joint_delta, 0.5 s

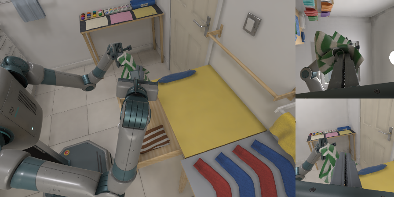R joints 61 25 -12 102 93 -81 -4, 657 -90 1222, 26 94 -23, 92 -31 -23, 3. L joints 36 17 -4 104 111 -63 53, 626 80 1148, 16 -94 30, 9 31 95, 3. Torso joints 645. Base. Camera 582 -583 1641, 12 63 -77, 95 -29 -9

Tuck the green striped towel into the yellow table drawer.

R405500500493498495361498 L558539495494457439351497 T501 B500500500
